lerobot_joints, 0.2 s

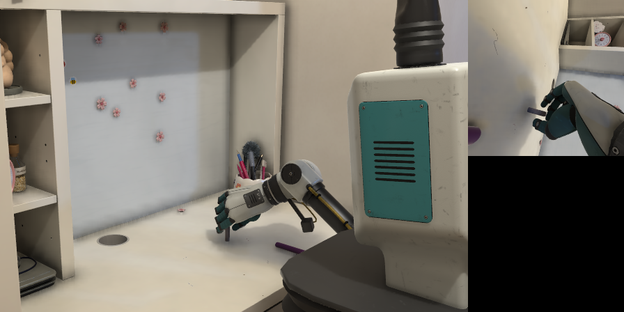R joints 12 6 121 30 -70 -85, 549 -199 38, 74 -21 -64, 27 96 0, 15, tips 22 25 125, 21 67 126, 5 42 114, -10 38 106, -21 42 98. Torso joints 236. Camera -280 769 513, 62 -75 -23, -76 -64 1
{"j1.pos": 12.5, "j2.pos": 6.5, "j3.pos": 120.6, "j4.pos": 30.3, "j5.pos": -69.7, "j6.pos": -84.7, "grip.pos": 15, "thumb_x.pos": 22.1, "thumb_y.pos": 24.9, "thumb_z.pos": 124.8, "index_x.pos": 21.3, "index_y.pos": 67.0, "index_z.pos": 126.0, "middle_x.pos": 5.0, "middle_y.pos": 42.0, "middle_z.pos": 113.6, "ring_x.pos": -10.2, "ring_y.pos": 38.2, "ring_z.pos": 106.2, "little_x.pos": -21.3, "little_y.pos": 41.9, "little_z.pos": 97.9, "t1.pos": 235.7}

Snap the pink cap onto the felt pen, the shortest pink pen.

{"j1.pos": 12.5, "j2.pos": 6.5, "j3.pos": 120.4, "j4.pos": 30.4, "j5.pos": -69.8, "j6.pos": -84.7, "grip.pos": 16, "thumb_x.pos": 22.6, "thumb_y.pos": 24.9, "thumb_z.pos": 125.0, "index_x.pos": 21.3, "index_y.pos": 67.0, "index_z.pos": 125.0, "middle_x.pos": 5.0, "middle_y.pos": 44.0, "middle_z.pos": 114.6, "ring_x.pos": -9.9, "ring_y.pos": 38.8, "ring_z.pos": 106.6, "little_x.pos": -21.3, "little_y.pos": 42.4, "little_z.pos": 97.9, "t1.pos": 235.6}
